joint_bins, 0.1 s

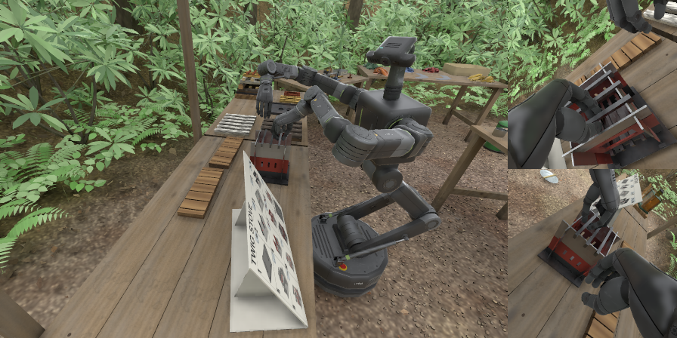R joints 113 41 -91 78 127 -77 -48, 538 -154 218, -1 0 -100, 8 100 0, 15, tips 15 32 125, 21 62 126, 5 61 125, -12 62 121, -28 64 109. L joints 107 30 -83 115 64 -85 72, 491 35 189, 6 -1 -100, -97 22 -7, 9, tips 14 -35 125, 24 -60 125, 7 -59 126, -10 -43 56, -22 -42 51. Torso joints 207. Base. Camera 653 953 644, -4 -83 -56, -100 3 4

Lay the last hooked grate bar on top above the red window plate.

128 128 128 128 128 128 128 39 128 128 128 128 128 128 128 128 128 128 128 128 128 128 128 132 127 131 125 133 125 125 35 128 128 128 128 128 128 128 128 128 128 128 130 128 128 130 128 128 128 128
